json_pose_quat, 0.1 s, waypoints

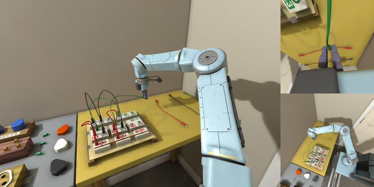R 608 -82 103, 0 -11 -99, 100 -1 0, 10. Camera 0 198 426, 84 -35 -41, -39 -92 -4
{"arm": {"position": [0.608, -0.082, 0.103], "rotation": [0.038, 0.711, 0.701, -0.041], "gripper": 0.010}}

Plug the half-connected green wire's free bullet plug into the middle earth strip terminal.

{"arm": {"position": [0.604, -0.073, 0.126], "rotation": [-0.070, 0.720, 0.686, 0.073], "gripper": 0.000}}
